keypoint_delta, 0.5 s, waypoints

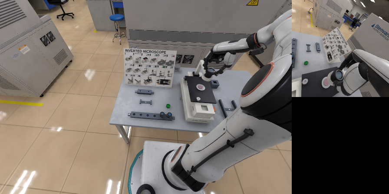R 384 406 500, 0 100 1, -64 0 77, 29, tips 21 32 176, 22 100 178, 9 64 89, -14 60 80, -31 59 72. Base. Camera 1435, 0 80 60, 100 0 0

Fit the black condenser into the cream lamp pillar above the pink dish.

R500511499489500513509500489t501522495i502479495m500499500r500500500l501500500
